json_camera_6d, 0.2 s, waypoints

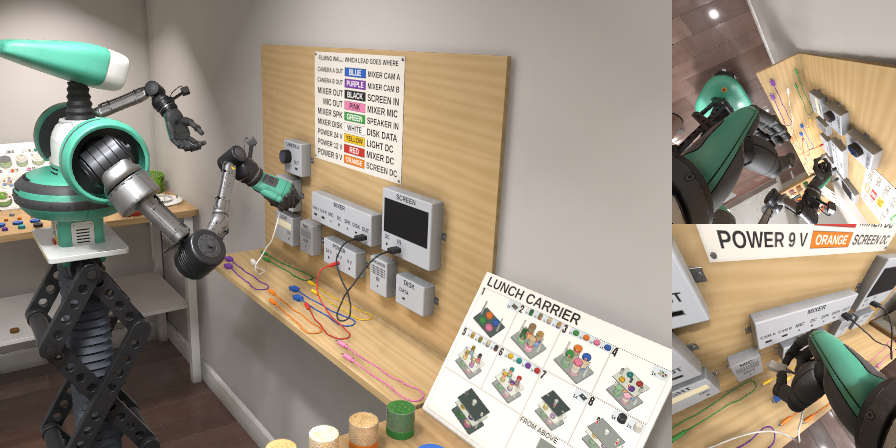R -141 -46 1915, 16 67 72, 96 5 -26, 2, tips 19 34 107, 19 58 109, 7 45 63, -10 42 56, -22 42 51. L -424 -271 2129, 77 37 -52, 5 -85 -52, 20, tips 15 -29 124, 21 -64 125, 4 -65 125, -12 -65 122, -28 -67 109. Base. Camera 737, 1 -96 -28
{"right": {"position": [-0.141, -0.046, 1.915], "rotation": [0.212, -0.736, 0.642, 0.965, 0.053, -0.258], "gripper": 0.002, "thumb": [0.019, 0.034, 0.107], "index": [0.019, 0.058, 0.109], "middle": [0.007, 0.045, 0.063], "ring": [-0.010, 0.042, 0.056], "little": [-0.022, 0.042, 0.051]}, "left": {"position": [-0.424, -0.271, 2.129], "rotation": [0.635, -0.376, 0.675, 0.052, -0.851, -0.523], "gripper": 0.020, "thumb": [0.015, -0.029, 0.124], "index": [0.021, -0.064, 0.125], "middle": [0.004, -0.065, 0.125], "ring": [-0.012, -0.065, 0.122], "little": [-0.028, -0.067, 0.109]}, "base": [0.000, 0.000, 0.000]}

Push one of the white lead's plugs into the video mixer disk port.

{"right": {"position": [-0.118, -0.031, 1.879], "rotation": [0.347, -0.725, 0.595, 0.904, 0.090, -0.417], "gripper": 0.000, "thumb": [0.021, 0.059, 0.091], "index": [0.023, 0.035, 0.091], "middle": [0.007, 0.045, 0.063], "ring": [-0.010, 0.042, 0.056], "little": [-0.021, 0.041, 0.052]}, "left": {"position": [-0.424, -0.271, 2.129], "rotation": [0.635, -0.375, 0.675, 0.053, -0.851, -0.523], "gripper": 0.020, "thumb": [0.015, -0.029, 0.124], "index": [0.021, -0.063, 0.124], "middle": [0.004, -0.065, 0.125], "ring": [-0.012, -0.065, 0.122], "little": [-0.028, -0.067, 0.109]}, "base": [0.000, 0.000, 0.000]}
